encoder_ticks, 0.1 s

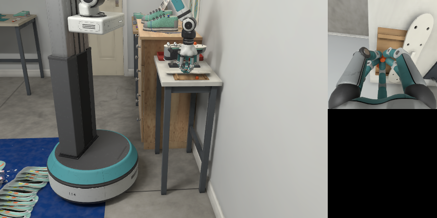R joints -2 48 100 1 32 -61, 601 28 873, 0 0 -100, 47 88 0, 14, tips 0 -15 145, 15 -5 146, 9 12 145, -9 12 145, -14 -4 145. Torso joints 772. Camera 830 -1531 1379, -20 88 -43, 97 23 3
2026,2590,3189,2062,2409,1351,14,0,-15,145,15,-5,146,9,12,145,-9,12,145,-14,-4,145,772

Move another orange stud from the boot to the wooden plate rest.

2030,2631,3174,2061,2385,1346,0,0,-7,141,2,1,138,1,2,138,1,2,137,-3,-2,139,772
